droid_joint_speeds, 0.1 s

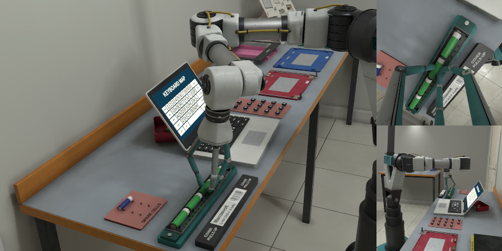R joints 97 40 -97 122 81 -90 -45, 542 -125 33, 8 -10 -99, -60 79 -13, 6, tips 0 -19 197, 3 3 199, -3 3 198. Torso joints 267. Base. Camera 1004 758 697, -38 -81 -44, -89 45 -5

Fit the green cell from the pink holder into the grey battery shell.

[0.00, 0.00, 0.00, 0.01, 0.00, 0.00, 0.01, 0.95, 0.000, -0.394, 0.118, 0.432, 0.256, 0.274, -0.431, 0.250, 0.272, 0.001, 0.000, 0.000, 0.00]
